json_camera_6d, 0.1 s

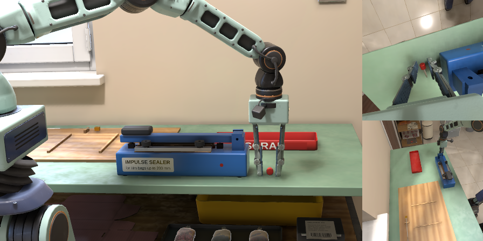R 222 117 1520, 4 96 29, -98 -1 18, 32. Base. Camera 504, -5 -97 -23
{"arm": {"position": [0.222, 0.117, 1.520], "rotation": [-0.172, 0.290, -0.941, -0.984, -0.008, 0.177], "gripper": 0.032}, "base": [0.000, 0.000, 0.000]}

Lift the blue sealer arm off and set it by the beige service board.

{"arm": {"position": [0.221, 0.116, 1.520], "rotation": [-0.173, 0.289, -0.942, -0.984, -0.006, 0.179], "gripper": 0.035}, "base": [0.000, 0.000, 0.000]}
